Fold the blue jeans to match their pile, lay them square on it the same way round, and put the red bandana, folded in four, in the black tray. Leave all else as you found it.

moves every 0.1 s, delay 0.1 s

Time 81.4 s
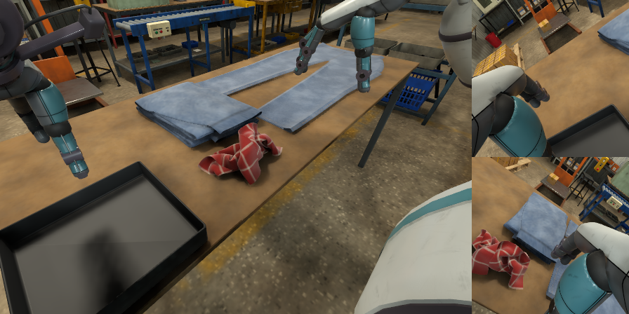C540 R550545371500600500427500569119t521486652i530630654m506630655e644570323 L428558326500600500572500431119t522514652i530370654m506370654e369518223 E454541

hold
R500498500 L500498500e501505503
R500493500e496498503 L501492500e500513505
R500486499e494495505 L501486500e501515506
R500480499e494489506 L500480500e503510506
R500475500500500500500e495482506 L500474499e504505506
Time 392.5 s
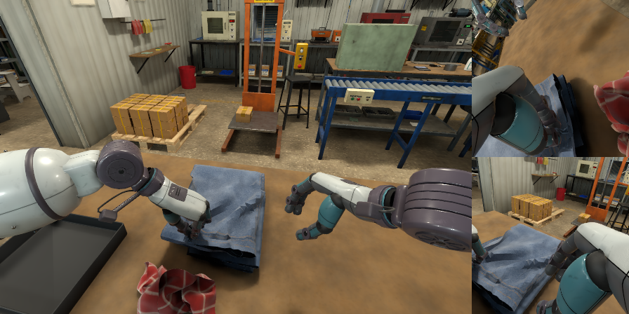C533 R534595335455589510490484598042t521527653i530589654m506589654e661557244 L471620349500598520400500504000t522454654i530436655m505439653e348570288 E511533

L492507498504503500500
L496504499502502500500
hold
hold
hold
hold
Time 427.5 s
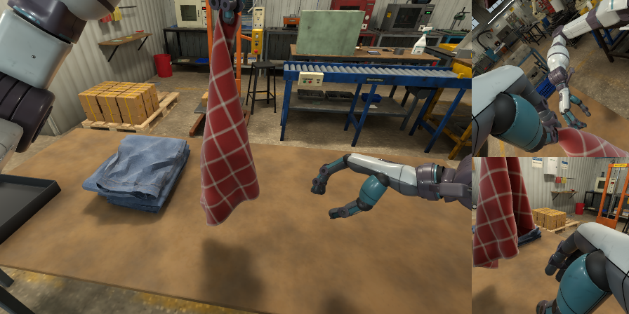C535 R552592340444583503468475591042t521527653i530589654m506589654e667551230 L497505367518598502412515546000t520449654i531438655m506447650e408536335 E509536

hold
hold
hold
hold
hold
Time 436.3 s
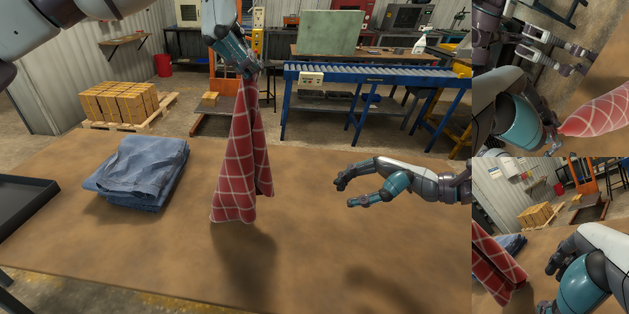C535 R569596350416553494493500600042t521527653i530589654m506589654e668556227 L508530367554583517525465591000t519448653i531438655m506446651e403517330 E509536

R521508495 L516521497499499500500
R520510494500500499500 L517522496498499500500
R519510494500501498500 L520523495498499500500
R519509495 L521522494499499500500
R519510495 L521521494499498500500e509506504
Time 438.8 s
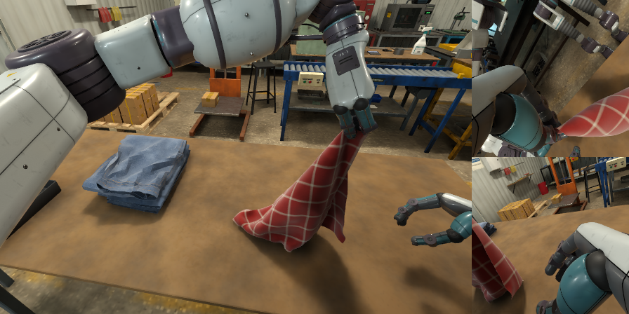C535 R608615339421562500500500600042t521527653i530589654m506589654e670552206 L560554353550585516511475596000t520448653i531438655m506446651e438526340 E509536

hold
hold
R500500500500501500500
hold
hold
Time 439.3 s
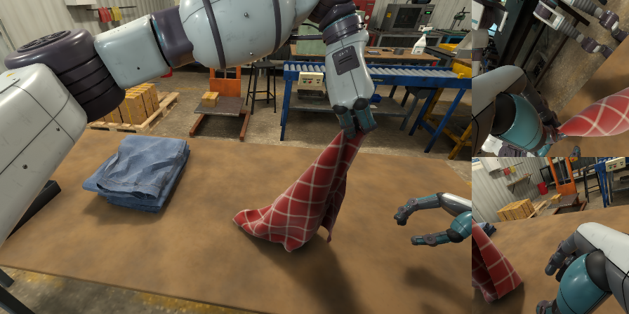C535 R608615339422562501501500600042t521527653i530589654m506589654e670552206 L560554353550585516511475596000t520448653i531438655m506446651e438526340 E509536

E494502
E474507
E446515
E424522
E424522
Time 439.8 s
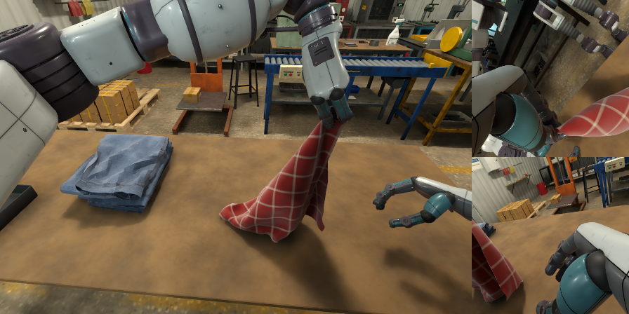C537 R594615351422562492489500599042t521527653i530589654m506589654e672551226 L546553359548585522500475597000t520448653i531438655m506446651e425525332 E502537

E445516
hold
hold
hold
hold
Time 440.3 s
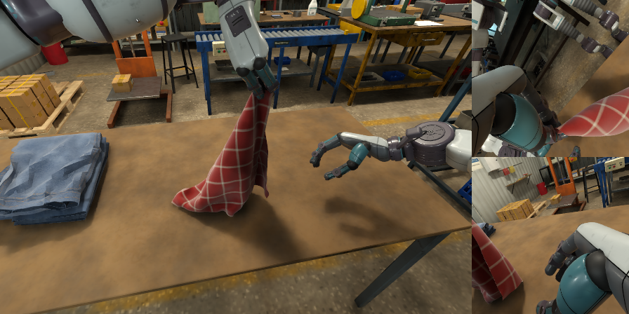C541 R563613370426562474466500594042t521527653i530589654m506589654e668550266 L514552367542585532477475594000t520448653i531438655m506446651e404524312 E489541

hold
hold
hold
hold
hold
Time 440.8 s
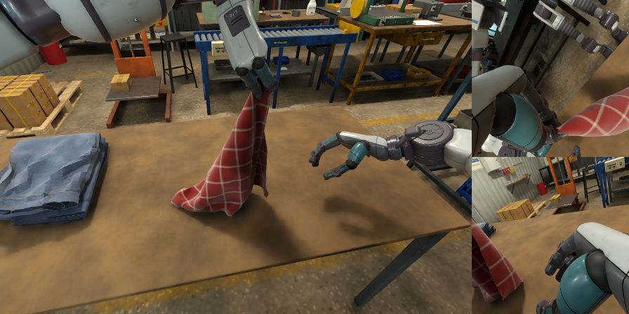C541 R563613370426562474466500594042t521527653i530589654m506589654e668550267 L514552367542585532477475594000t520448653i531438655m506446651e403524312 E488541

hold
hold
hold
R499501498499502499500t500501500i500499500m500499500
R497501494499505498500t500500501i500500501m500500501
R495502490499509497500t501508499i500495499m500497499
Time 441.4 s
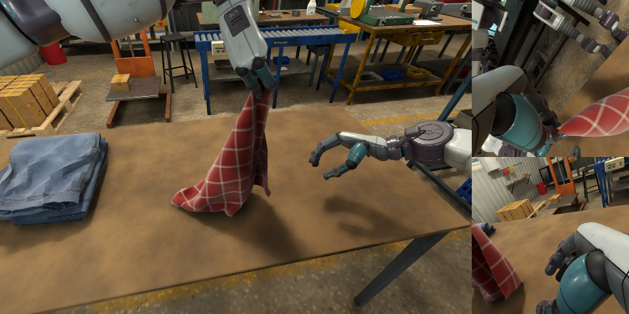C541 R563613370426562474467500594042t521527653i530589654m506589654e668550266 L514552367542585532477475594000t520448653i531438655m506446651e403524312 E488541

R494502488499512497500t500501500i500499500m500499500
R494502487498513497500t500503499i500497499m500498499
R493502488498512497500t500510498i500492499m500496499
R493502489498512497500t500498500i500501500m500501500 L500500500
R492502491499511497500t500506500i500497500m500498500
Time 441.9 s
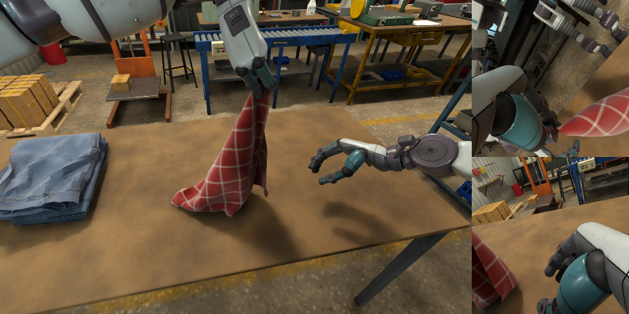C541 R560615365426565486486505599033t522532652i530585654m506587654e670546260 L514552367542585532477475594000t520448653i531438655m506446651e403524312 E488541

R493502491499510497500t499494501i500504501m500501501
R492502491498510497500t500497501
R492503491498511497500
R491503492499511497500
R489504492498512497500t500499500
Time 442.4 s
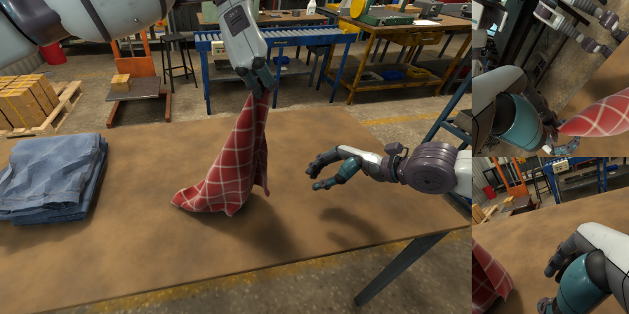C541 R556616361427569498504508600035t521531653i530586655m506586654e671544257 L514552367542585532477475594000t519448653i531438655m506446651e403524312 E488541

R487504492498514497500
R486505493498516497500
R485505494498516497500
R484505494497516497500
R483506494496516497500
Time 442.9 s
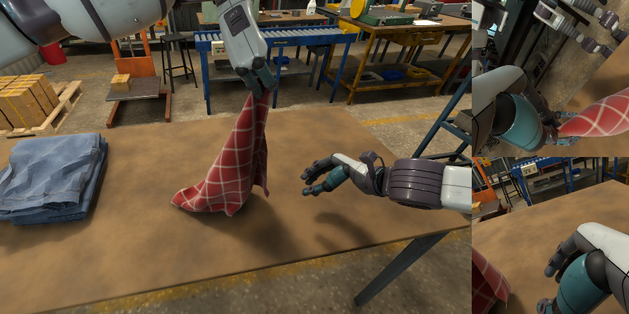C541 R550618357432572513529511595036t521530653i530586655m506586654e670547261 L514552367542585532477475594000t520448653i531438655m506446651e403524312 E488541

R482507495496516498500e488519529
R481508495496515498500e485519533
R480508494497515498500
R480508494496516498500
R479509494496516498500
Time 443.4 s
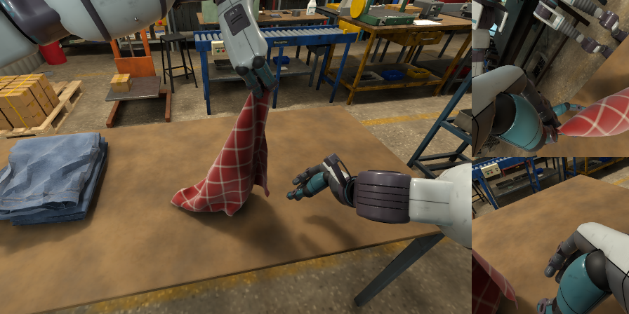C541 R542621355439575526554515583036t521530653i530586655m506586654e664556275 L514551366542585532477475594000t520448653i531438655m506446651e404524312 E488541

R478510495496516498500
R478511494496515497500
R478510494496514497500
R481509496496512498500
R485507497497509499500
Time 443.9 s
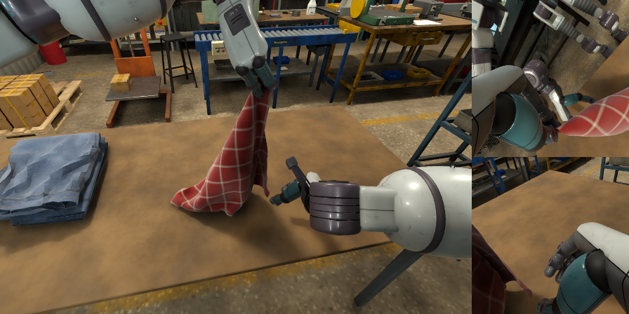C541 R532625352450578536574517565036t521530653i530586655m506586654e650570293 L514552366542585532477475594000t520448653i531438655m506446651e404524312 E488541

R491505498498506499500e483509516
hold
hold
hold
hold
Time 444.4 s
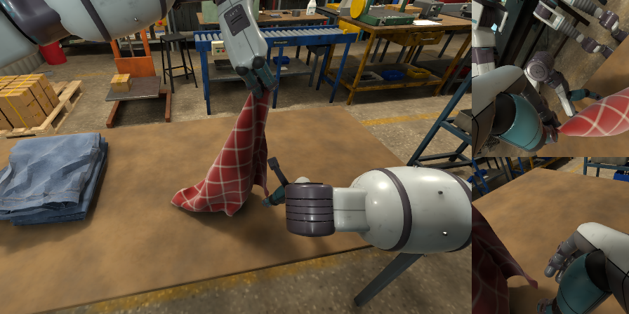C541 R528628352454580539580518557036t521530653i530586655m506586654e642575300 L514552366542585532477475594000t520448653i531438655m506446651e403524312 E488541

R499501502
R497502506
R495503510
R494504512500500499500
R494505513
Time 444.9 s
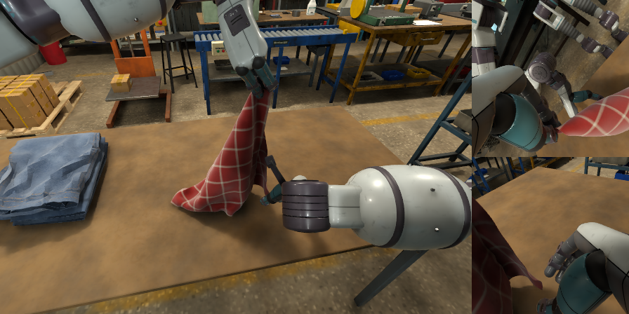C541 R527629355454580538580518557036t521530653i530586655m506586654e641576301 L514552366542585532477475594000t520448653i531438655m506446651e403524312 E488541

R494504513
R495504511
R496502508
R498501504
R499500502
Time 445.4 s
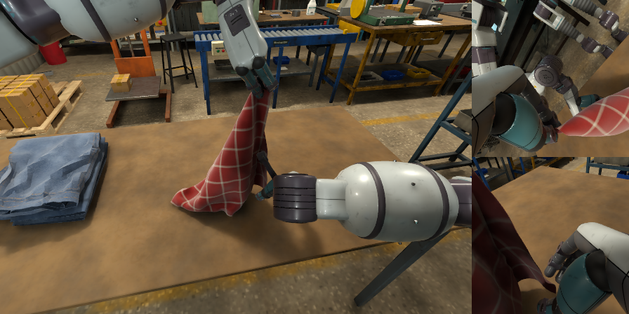C541 R524630360455580538580518557036t521530653i530586655m506586654e638578304 L514552366542585532477475594000t520448653i531438655m506446651e403524312 E488541

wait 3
Rt500503500i500497500m500497500
Rt500505500i500495500m500495500
Ri500495500m500495500
Rt500504500i500495500m500495500
Rt500504500i500495500m500495500
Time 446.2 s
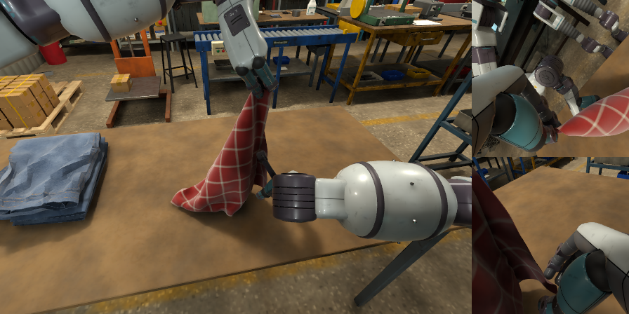C541 R524630360455580539580518557027t522534653i530581655m506582654e637578304 L514552366542585532477475594000t520448653i531438655m506446651e403524312 E488541

Ri500495500m500495500
Rt500504500i500495500m500495500
Rt500504500i500495500m500495500
Rt500504500i500495500m500495500
Rt500504500i500494500m500495500
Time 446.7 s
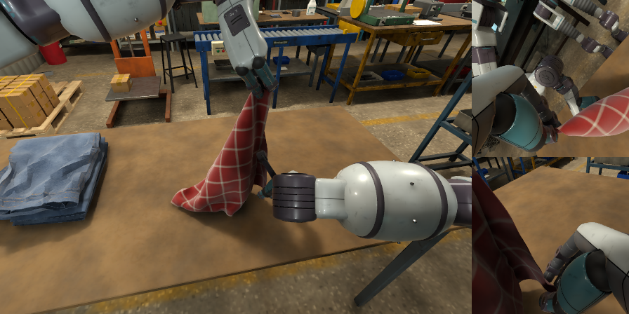C541 R524630360455580539580518557014t522540653i530574655m506574655e637578304 L514552366542585532477475594000t520448653i531438655m506446651e403524312 E488541

Rt500504500i500494500m500495500
Rt499504500i500494500m500495500
Rt499504500i500494500m500495500
Rt500504500i500494500m500495500
Rt500505500i500494499m500495500
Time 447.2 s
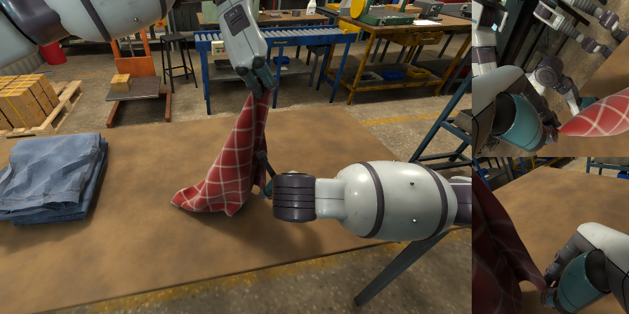C541 R524630360455580539580518557001t521545653i530566655m506566655e637578304 L514552366542585532477475594000t520448653i531438655m506446651e403524312 E488541

Rt500506500m500494500
Rt500503499m500499499
Rt502518494i499488495m500494496
Rt504532487i499479491m501489494
Rt506542481i498473487m501486493
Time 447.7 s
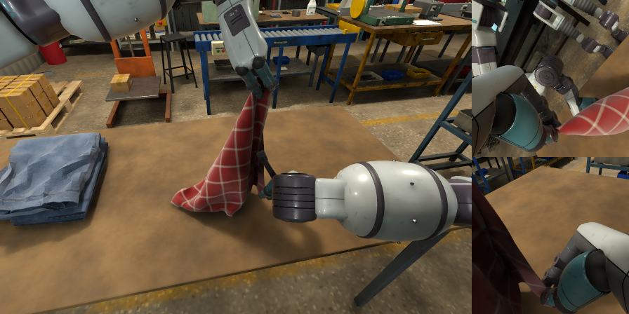C541 R524630360455580539580518557000t520544654i530562654m505563654e637578304 L514552366542585532477475594000t520448653i531438655m506446651e403524312 E488541

hold
hold
Rt508540482
hold
hold
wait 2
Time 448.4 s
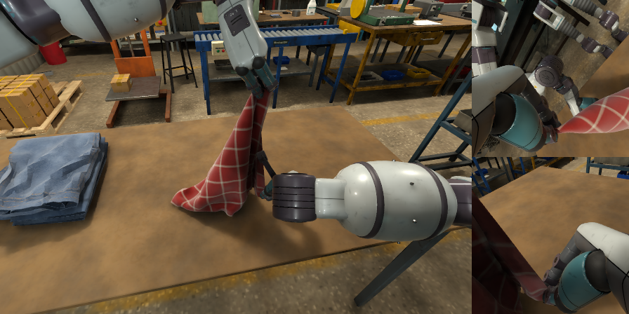C541 R524630360455580539580518557000t518546654i530558653m504560653e637578304 L514552366542585532477475594000t520448653i531438655m506446651e403524312 E488541

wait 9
R506497504500498499500 L497498499
R512493508500496498500e512484495 L494497499
R519488513500493496500e519478490 L491495498501500501500
R523484515500490495500e522476485 L488494497502500501500
R526480516500489494500e525475481 L486492497
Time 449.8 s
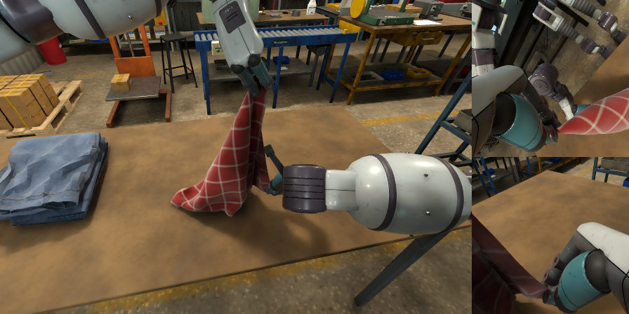C541 R529627364455582535576515563000t518547653i530558653m504560653e641573302 L511550366541585533477474594000t519448653i531438655m506446651e402523311 E488541

R526477515500488494500e524473480 L485492497502500500500
R524474514500487494500 L484492497
R524473513501485493500 L483491497502501500500
R523471512501484493500 L484491498501502499500
R523469510501484493500 L484490498502503499500
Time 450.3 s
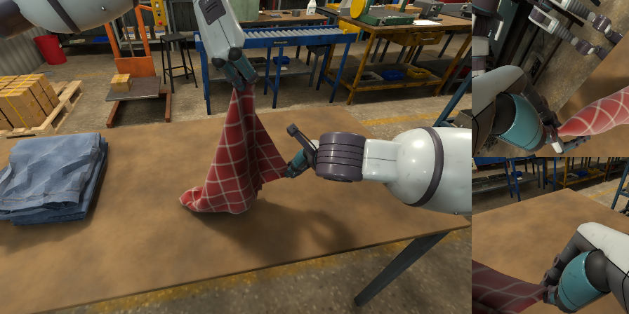C541 R542615370458587526561506579000t518547653i530558653m504560653e653561293 L504546364542584536478471593000t520448653i531438655m506446651e396522308 E488541

R521466510501485493500 L483491498e489496493
R519466509501485493500 L483491498502502499500e489495493
R516465508501484493500i498479489 L483492499502502499500e489497493
R514465507501484493500 L484494499501502499500e489499493
R510464506502485493500 L484494499501502499500
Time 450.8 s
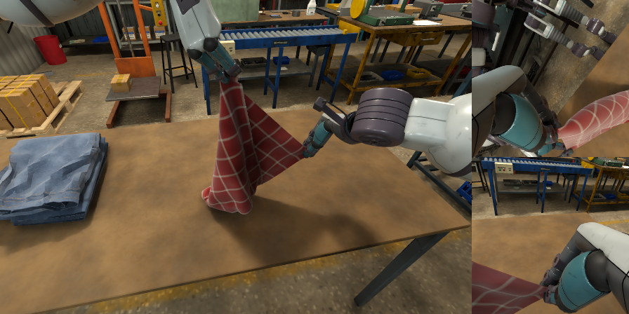C541 R551599375464592516537498593000t517548653i530558653m503560653e660551283 L495542364545582537481469593000t520448653i531438655m506446651e390521304 E488541

R506465505502487493500 L484496498501502499500
R503464504502489493500 L485497498
R502463504502490493500 L485497499501501499500
R502463503503491493500e498489503 L485497499501501499500
R501463503503491494500e499490503 L485497499501502499500
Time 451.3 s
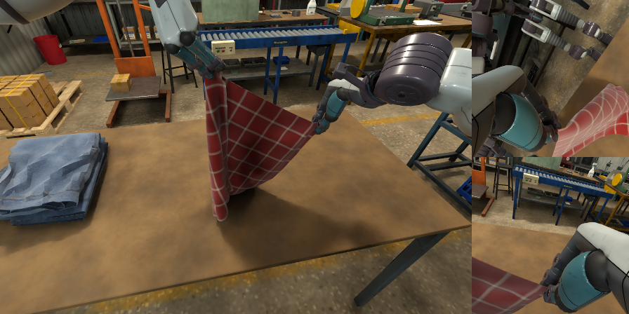C541 R554580377473595513517491598000t517549653i530558653m503560653e662545280 L488539363547580537483467593000t520448653i531438655m506446651e384522301 E488541

R501462502503491494500e499490503 L485497499
R501463502503491494500e497492505 L485499499500501500500
R500460503503492494500 L486497500501501499500
R500461502503492494500 L486499499501502499500
R500460502503491493500 L486499499e492501494
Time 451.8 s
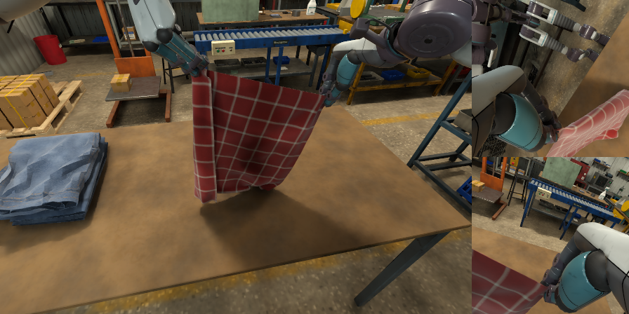C541 R555561378481597515501485599000t517549653i530558653m503561653e661540283 L480538362549579537485466593000t519448653i531438655m506446651e379523298 E488541

R500460502503491493500 L486498499500501499500e492498493
R500461502502492494500 L487499500500501499500
R500464501502493495500 L488499500
R500473500502494495500 L490502500501501500500
R501479501502495496500 L492500500
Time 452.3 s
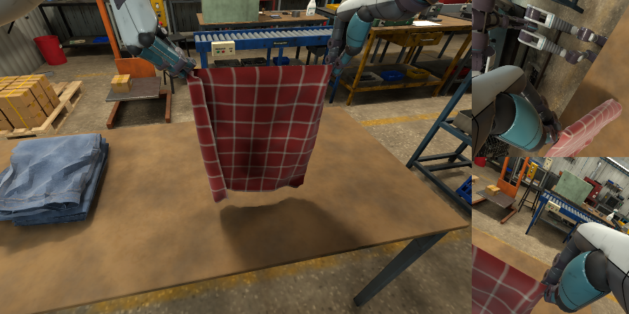C541 R555543379489598518485481597000t517549653i530558653m503561654e658537288 L474539363552578536487466593000t519448653i531438655m505446651e376525295 E488541

R501488501
hold
hold
hold
hold
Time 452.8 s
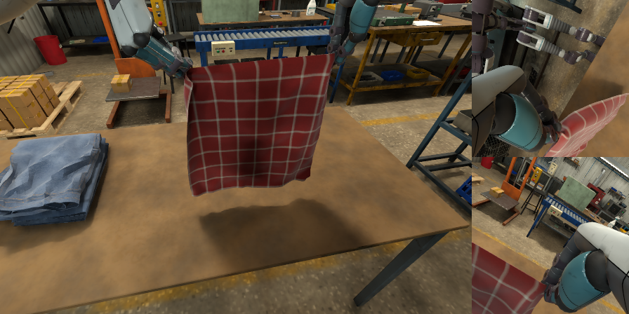C541 R555539379491598519481480596000t516550653i530558653m503561654e657535289 L473539362552577536487465593000t519448653i531438655m505446651e375525294 E488541

hold
hold
hold
L498500500
hold
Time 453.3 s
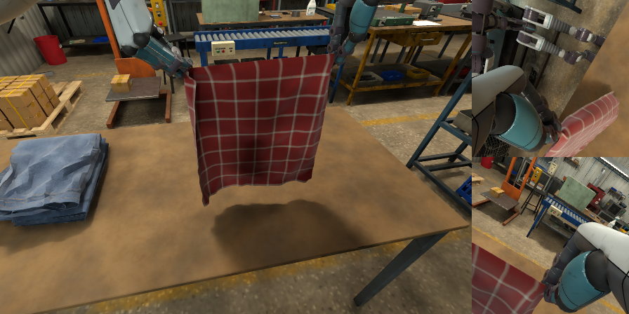C541 R555539379491598519481480596000t516550653i530558653m503561654e657535289 L473539362552577536487465593000t519448653i531438655m505446651e375525294 E488541

hold
hold
hold
hold
hold
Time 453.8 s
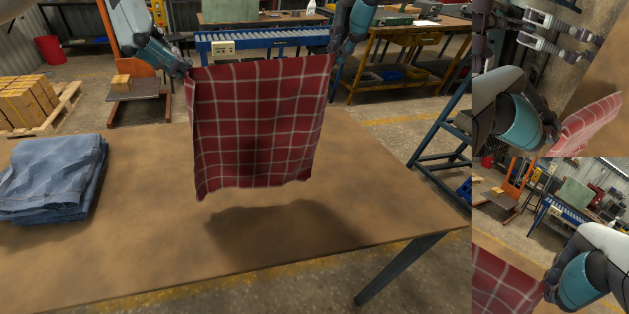C541 R555539379491598519481480596000t516550653i530558653m503561654e657535289 L473539363552577536487465593000t519448653i531438655m505446651e375525294 E488541

hold
hold
hold
hold
hold
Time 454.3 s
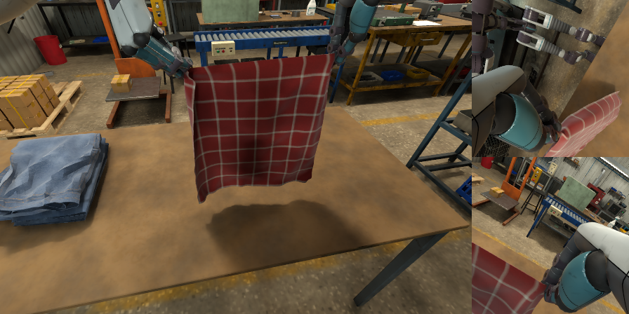C541 R555539379491598519481480596000t516550653i530558653m503561654e657535289 L473539363552577536487465593000t519448653i531438655m505446651e375525294 E488541

hold
hold
hold
hold
hold
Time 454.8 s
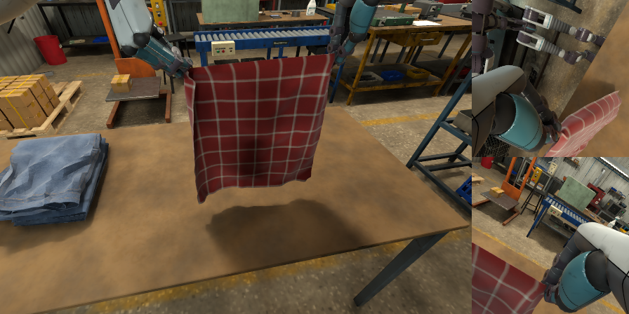C541 R555539379491598519481480596000t516550653i530558653m503561654e657535289 L473539363552577536487465593000t519448653i531438655m505446651e375525294 E488541

hold
hold
hold
hold
hold
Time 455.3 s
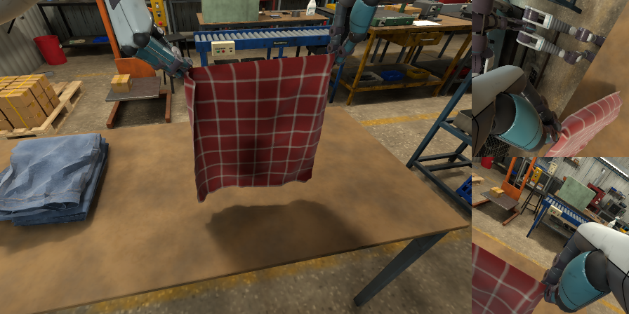C541 R555539379491598519481480596000t516550653i530558653m503561654e657535289 L473539363552577536487465593000t519448653i531438655m505446651e375525294 E488541

hold
hold
hold
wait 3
R504501494498500499500 L500500493
R504502487497500498500 L502501486
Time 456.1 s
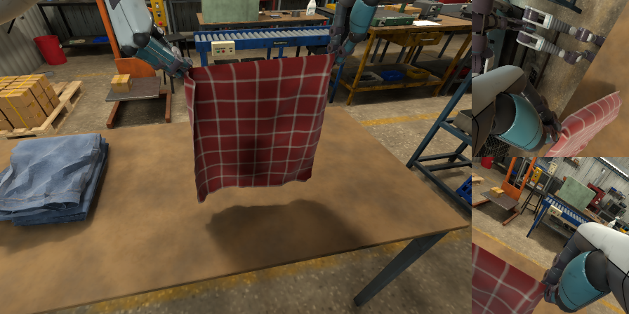C541 R555539379491598519481480596000t516550653i530558653m503561654e657535289 L473539363552577536487465593000t519448653i531438655m505446651e375525294 E488541

R505503479495501497500 L504502479
R505505475493501497500 L504504475e489503491
R504507476492500496500 L504507475499500500500e489502490
R503511480492500496500 L503510478
R503516486493500497500 L502514485
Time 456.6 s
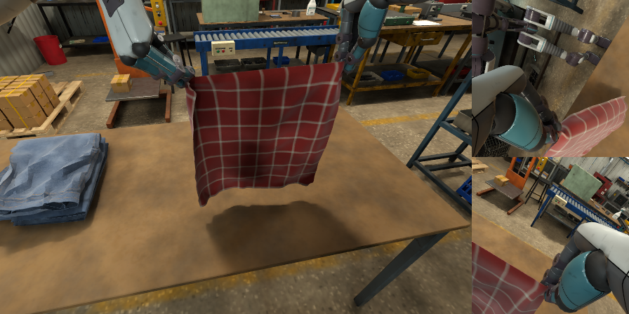C541 R556541369496599510481489598000t516550653i530558654m503561654e658535288 L476541353552578536487465593000t519448653i531438655m505446651e371527291 E488541

R503525491494500498500 L501524489
R502528495495500499500 L501528493
R502531497496500499500 L500530495e493514495
R501530500497501499500 L499528500499500500500e494513496
R500526504 L498524505e498510499
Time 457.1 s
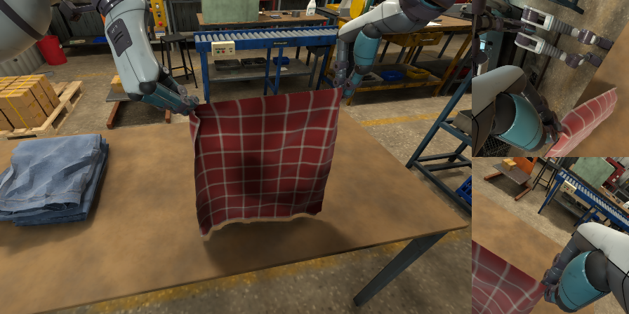C541 R557552364499600501480498598000t517550653i530559654m503561654e659537286 L477553347552578536487466593000t519448653i531438655m505446651e367533289 E488541

R498521513499500500500 L496520513498499500500e503508503
R497519521 L495518521497499500500
R496519528 L494517527497500500500
R496518531 L493517531498500500500
R495517530 L494516530e511506511
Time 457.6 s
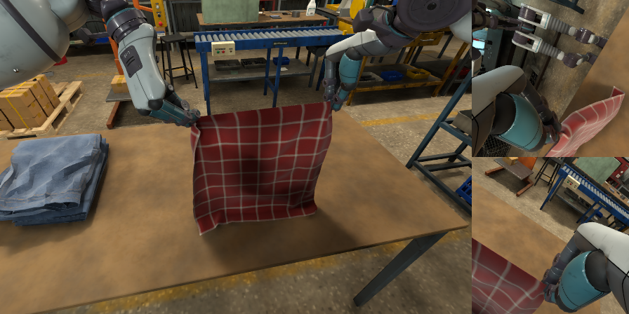C541 R556562371500600499480501598000t517550653i530559654m503561654e657540289 L475562355552579533487469594000t519448653i531438655m505446651e369538291 E488541

R496516528e491503514 L494515528499499500500e510503509
R496515526499500500500 L494514526e510503509
R496513527 L494512526e511503509
R495516527499501499500 L493514526e511505509
R496515528499501499500 L494513527e512503510
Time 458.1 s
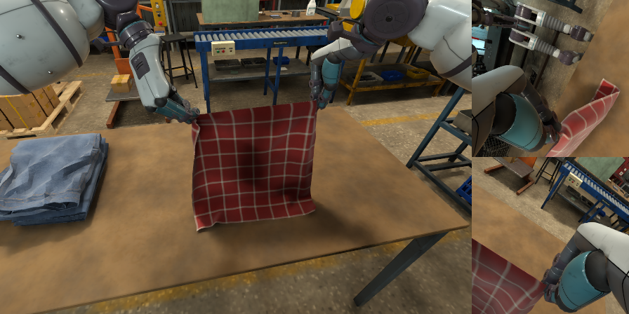C541 R553569385500600498480502598000t517550652i530559654m503561654e651541298 L473569369553579531487471595000t519448653i531438655m505446651e375541296 E488541

R496515527498500500500 L494514527e512503510
R496515526 L494514526e513502511
R496515525499500500500 L494514525
R496516524499500499500 L494515524
R496518524499500499500 L494517524
